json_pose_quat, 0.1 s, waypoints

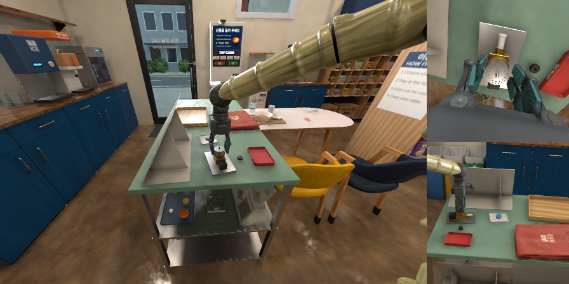R 680 -39 85, 0 0 -100, 13 -99 0, 53. Camera 140 -2 441, 86 -1 -51, -2 -100 0
{"arm": {"position": [0.680, -0.039, 0.085], "rotation": [0.001, 0.998, 0.064, 0.002], "gripper": 0.053}}

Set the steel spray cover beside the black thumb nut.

{"arm": {"rotation": [0.001, 0.998, 0.065, 0.003], "gripper": 0.037}}
